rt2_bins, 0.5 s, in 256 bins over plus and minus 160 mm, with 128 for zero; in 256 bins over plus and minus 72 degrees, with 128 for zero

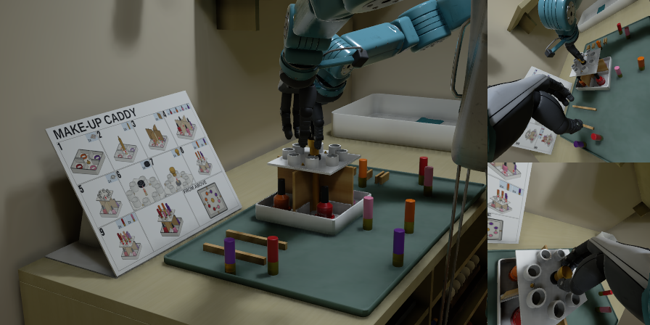R 458 -1 176, 1 0 -100, 65 -76 0, 21, tips 13 26 124, 24 63 126, 6 63 125. L 356 260 260, 0 0 -100, -71 71 0, 42, tips 15 -18 124, 23 -75 126, 6 -75 125. Base. Camera -208 1301 562, 52 -80 -28, -84 -54 -2

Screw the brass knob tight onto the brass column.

0 128 129 129 129 128 82 237 128 128 128 128 128 128 128 128 128 128 128 128 128 128 128 144 128 128 128 128 128 128 128 128 128 128 128 128
